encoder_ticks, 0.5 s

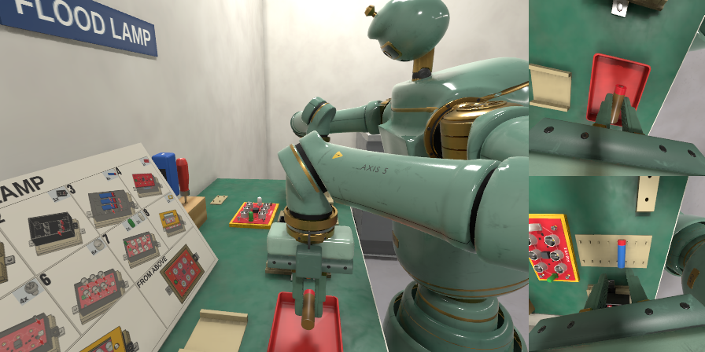R joints 97 28 -78 134 -136 121 -39, 370 -64 869, 6 9 -99, -97 -22 -7, 32. L joints 95 89 -82 136 121 -105 -11, 371 359 836, 1 -2 -100, -100 1 -1, 17. Torso joints 182. Base. Camera 364 729 1137, 17 -95 -27, -99 -17 -3
3155,2364,1166,3576,504,3420,1602,32,3129,3065,1116,3601,3427,850,1928,17,182,0,0,2048

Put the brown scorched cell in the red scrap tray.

3129,2363,1138,3555,490,3458,1704,32,3129,3065,1116,3601,3428,850,1929,0,182,0,0,2048
